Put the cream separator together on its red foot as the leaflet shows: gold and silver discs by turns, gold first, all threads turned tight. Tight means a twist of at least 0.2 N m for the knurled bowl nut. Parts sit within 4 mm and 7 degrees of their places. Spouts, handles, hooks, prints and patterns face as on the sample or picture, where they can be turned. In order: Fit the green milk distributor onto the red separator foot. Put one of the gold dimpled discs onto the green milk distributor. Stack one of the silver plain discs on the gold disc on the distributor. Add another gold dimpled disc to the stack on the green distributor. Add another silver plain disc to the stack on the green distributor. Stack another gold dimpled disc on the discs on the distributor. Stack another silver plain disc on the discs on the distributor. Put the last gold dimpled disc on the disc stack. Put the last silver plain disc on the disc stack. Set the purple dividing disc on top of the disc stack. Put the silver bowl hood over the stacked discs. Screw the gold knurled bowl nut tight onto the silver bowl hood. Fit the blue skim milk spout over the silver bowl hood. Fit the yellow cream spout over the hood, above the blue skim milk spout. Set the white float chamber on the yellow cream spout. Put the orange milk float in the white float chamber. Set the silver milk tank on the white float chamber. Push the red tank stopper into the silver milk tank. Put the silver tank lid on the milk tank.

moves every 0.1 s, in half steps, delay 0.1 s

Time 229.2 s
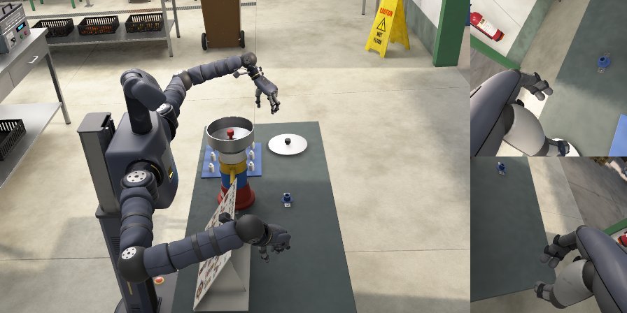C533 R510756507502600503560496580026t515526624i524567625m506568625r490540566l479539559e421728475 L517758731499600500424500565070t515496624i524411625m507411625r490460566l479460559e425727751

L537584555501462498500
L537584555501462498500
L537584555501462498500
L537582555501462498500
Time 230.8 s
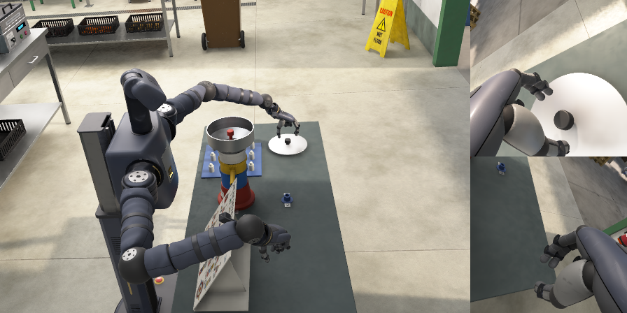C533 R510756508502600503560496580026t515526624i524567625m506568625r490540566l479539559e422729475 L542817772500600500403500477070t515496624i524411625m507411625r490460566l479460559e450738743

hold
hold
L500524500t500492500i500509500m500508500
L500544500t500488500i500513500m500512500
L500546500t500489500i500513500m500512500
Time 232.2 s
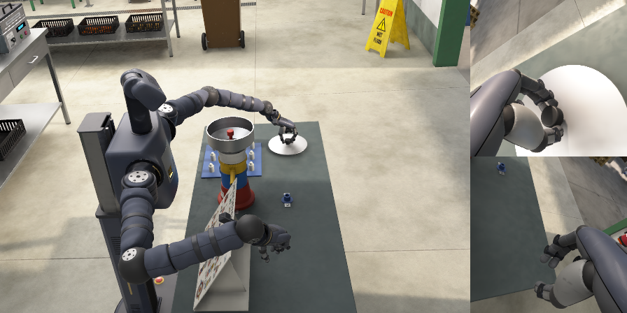C533 R510756507502600503560497580026t515526624i524567625m506568625r490540566l479539559e422729475 L542826771500600500403500477024t515475624i524435625m506435625r490460565l479460558e453743741

Lt502479494i498511497m500510497r500500497
L500494500r500500497l501499498
L500470500r500500497l500500498
L500440500500502500500r500500497l500500498
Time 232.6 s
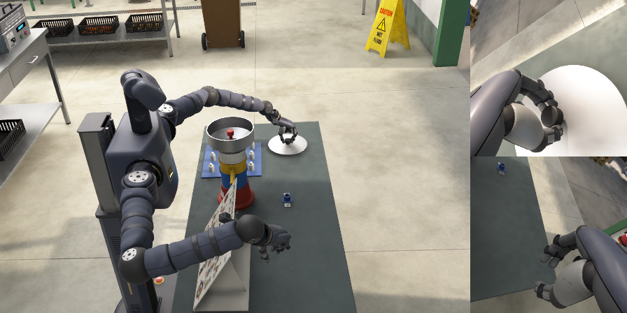C533 R510756508502600503560497580026t515526624i524567625m506568625r490540566l479539559e422729475 L542825771500600500403500477023t515474624i523436625m506436625r490460561l479460556e452743741

L500410500500514500500t501481494i499510497m500509496r500500497l500500498
L498392499500526500500t501483495i499509497m500508497l500499498e476460517
L497384497500532500500r500499498l500499498e475464514
Re500494500 L493386491498534499500t501484496i499508498l500499498e480468514
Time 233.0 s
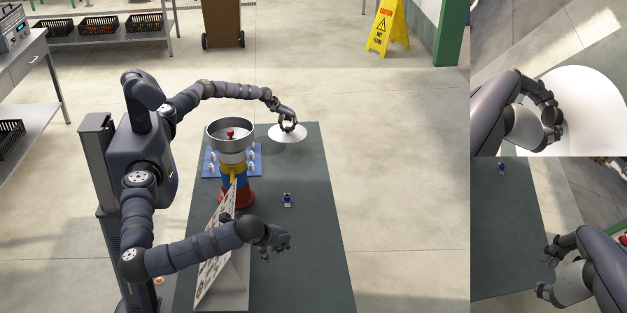C533 R510756508502600503560497580026t515526624i524567625m506568625r490540566l479539559e422729475 L542806771500600500401500490023t515474624i524436625m506436625r490460558l479459553e448735744

L486390480498534499500m500507497e475470514
L481394467500534500500r499499499l500499499e472472513
L471402454500534500500t501485496e465478512
L465406446500534500500r500499499
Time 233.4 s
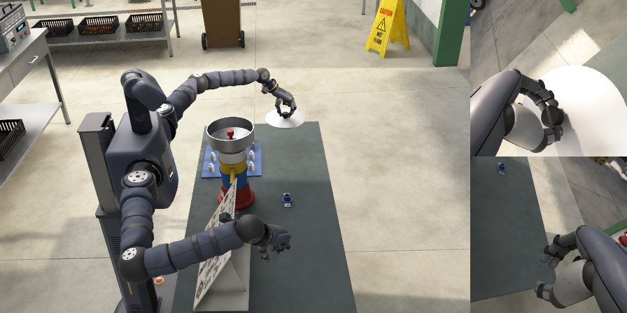C533 R510756508502600503560497580026t515526624i524567625m506568625r490540566l479539559e421728475 L539783766500600500401500515024t515474624i524436625m507436625r490459557l478458551e442729747

L459414439499534502500t502486497r500498499
L459416435499534502500i498507498
L457418434497534501500
L458418432497534501500m499506498
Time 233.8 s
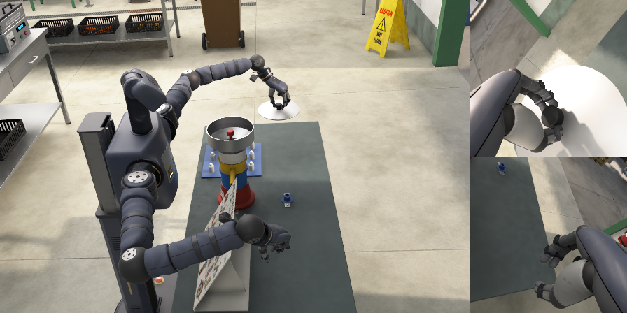C533 R510756508502600503560497580026t515526624i524567625m506568625r490540566l479539559e422729475 L529763752500600500409500542024t515475624i524436625m507436625r490457556l478458551e432726750

L458418432500536500500t501487497
L458418432500534500500
L458420432497534501500
L458420430497534501500
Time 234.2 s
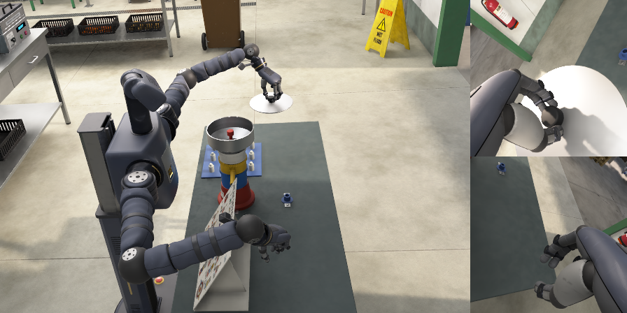C533 R510756508502600503560497580026t515526624i524567625m506568625r490540566l479539559e422729475 L521748739501600501421500561024t515475624i524436625m506436625r490457556l478458551e430725750

L457424428499534502500
L454430424499534502500
L450442418499534502500
L446454412499534502500e501486498
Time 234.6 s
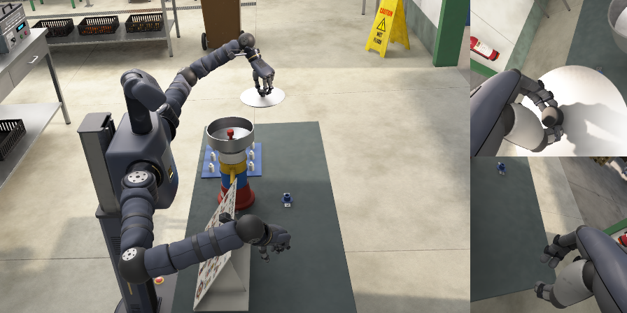C533 R510756508502600503560497580026t515526624i524567625m506568625r490540566l479539559e422729475 L512732724501600500439500579024t515475624i523436625m506436625r490457556l478458551e431722750

L442470407499534502500
L441482404497534501500
L441496404497534501500
L441504404499534502500
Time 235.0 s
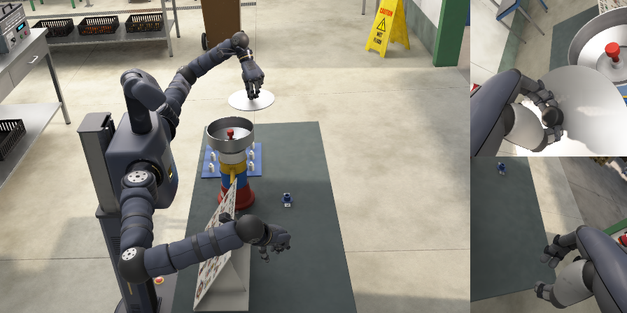C533 R510756507502600503560497580026t515526624i524567625m506568625r490540566l479539559e421728475 L499727704501600501461500592024t515475624i523436625m506436625r490457556l478458551e430721750

L441506404499534502500t500488497i499506498m500505498
L442506402497534501500
L441506404497534501500
L443506409497532501500e520484493
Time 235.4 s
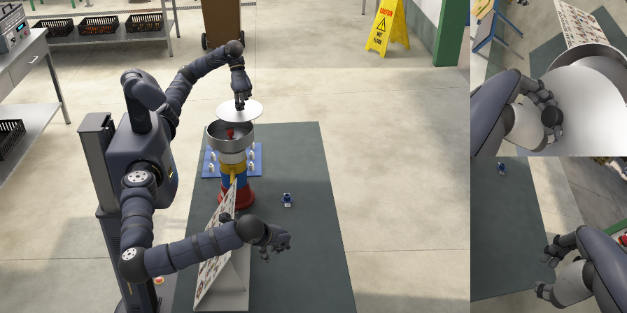C533 R510756507502600503560497580026t515526624i524567625m506568625r490540566l479539559e421728475 L486728684501600501486499599024t515474624i523436625m506436625r490457556l478458551e432720749

L454512426499526502500t501486497i499508498m500506498e517484494
L467518446499518502500
L484514470
hold
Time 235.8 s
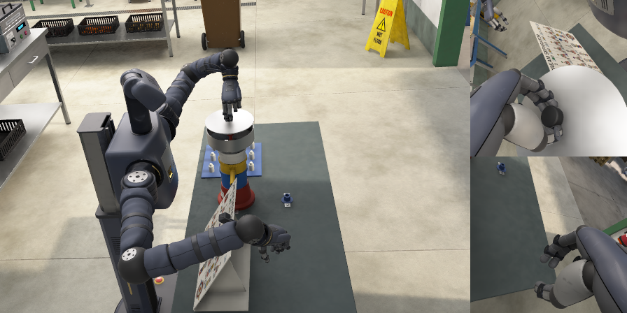C533 R510756507502600503560496580026t515526624i524567625m506568625r490540566l479539559e421728475 L477731670501600501503499600024t515474624i524436625m506436625r490457556l478458551e436718748

L500498500497500501500t500488497i499507498
L500498500t500489497
Lt500490497i499506498m500505498
L501506496506500500500
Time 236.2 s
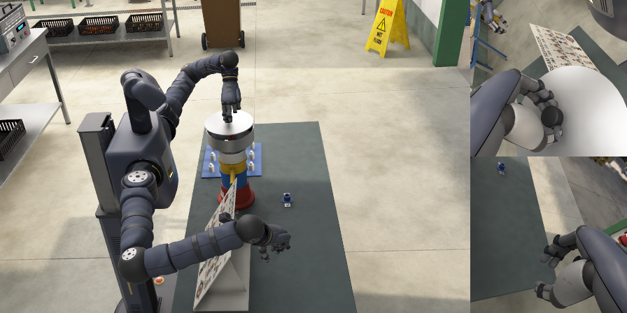C533 R510756508502600503560497580026t515526624i524567625m506568625r490540566l479539559e421728475 L477731670500600500503500600024t514475624i524436625m506436625r490457556l478458551e436718748

L503512497511500500500t501489497
L503514497508500501500t502485496i499507498m500507497
L501512498t502482496i499509498m500508497
L500510496t502481495i499509497m500509497
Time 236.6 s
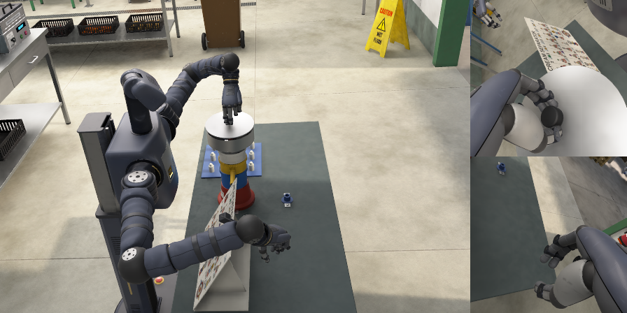C533 R510756507502600503560497580026t515526624i524567625m506568625r490540566l479539559e421728475 L478734670500600505503495600024t514475624i524436625m506436625r490457556l478458551e438717747

L498506493t502481495i498510497
L500506496498500499500t502483495
L500506500494500500500t502484496i498509498m500508497
L498506506492500499500t502485496
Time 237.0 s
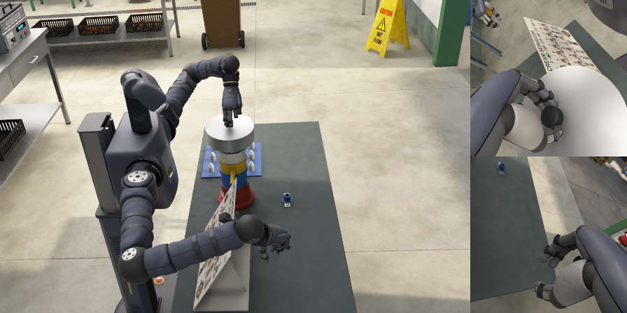C533 R510756507502600503560496580026t515526624i524567625m506568625r490540566l479539559e421728475 L478736669500600504503496600023t514474624i524436625m506436625r490457556l478458551e438718747

L497504507494500500500t502486496i499508497m500507497
L498502506496500500500t502487497i499508497
Lt501488498i499507498m500506498
Lt501486497
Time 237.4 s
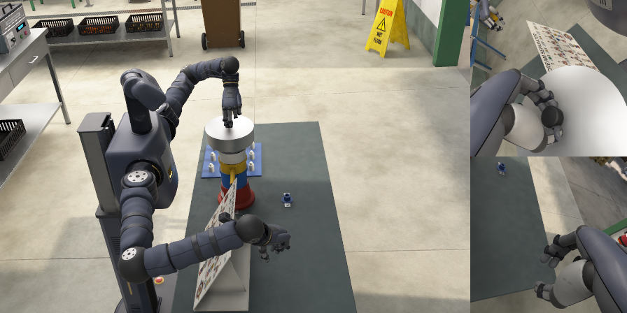C533 R510756508502600503560497580026t515526624i524567625m506568625r490540566l479539559e421728475 L478737670500600500503500600024t515475624i524436625m506436625r490457556l478458551e435720749

Lt501485496m500506498
L500500500t501489497i499506498m500505498
L500500500500498500500t500497499i500502499m500502499
Lt500501500i500499500m500499500
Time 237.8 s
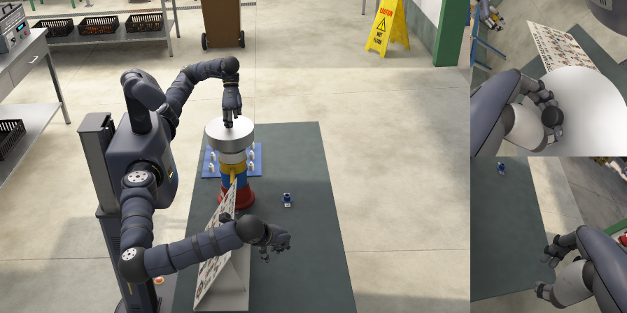C533 R510756507502600503560497580026t515526624i524567625m506568625r490540566l479539559e421728475 L478737670500600500503500600024t515475624i524436625m506436626r490457556l478458551e435720749

Lt500502500i500498500m500498500
L500492500500502500500t500503500i500497500m500497500
L499466502t500504500i500496500m500496500
L500440506t500508500i500490500m500490500r500502504l501502502
